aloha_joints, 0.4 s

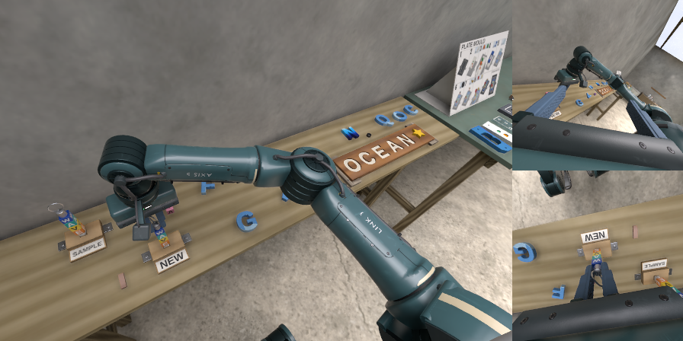R joints 95 5 -83 66 -89 99 -113, 520 15 131, 1 0 -100, 9 100 0, 14. L joints 21 53 23 130 -59 66 5, 352 203 339, 37 -93 -7, -85 -37 38, 110. Torso joints 288. Base. Camera 218 28 632, 46 -44 -77, -61 -79 9
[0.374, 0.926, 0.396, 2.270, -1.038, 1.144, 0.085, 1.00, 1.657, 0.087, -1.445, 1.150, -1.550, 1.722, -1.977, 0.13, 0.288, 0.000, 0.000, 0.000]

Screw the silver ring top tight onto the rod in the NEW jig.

[0.374, 0.926, 0.396, 2.269, -1.038, 1.144, 0.085, 1.00, 1.661, 0.091, -1.452, 1.157, -1.546, 1.714, -1.054, 0.08, 0.288, 0.000, 0.000, 0.000]
